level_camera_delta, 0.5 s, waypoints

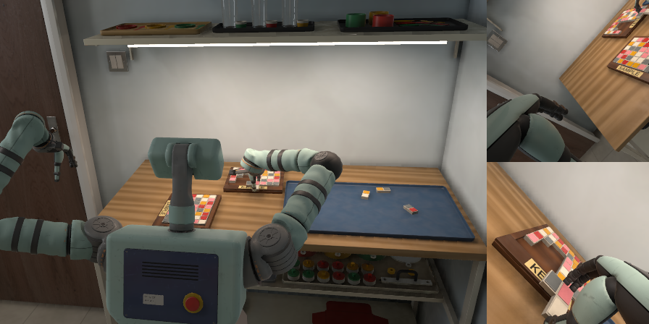R 19 750 1443, 2 98 18, 13 -18 97, 45, tips 13 10 105, 18 68 105, 3 68 105. L -558 549 1180, 0 100 0, -15 0 -99, 81, tips 13 10 103, 18 -89 104, 3 -90 105. Base. Camera 1643, -1 41 91, 100 3 0

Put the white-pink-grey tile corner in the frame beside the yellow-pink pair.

R499504506500500500485t500509499i500493499m500496499 L500503507499500500500 B593521503
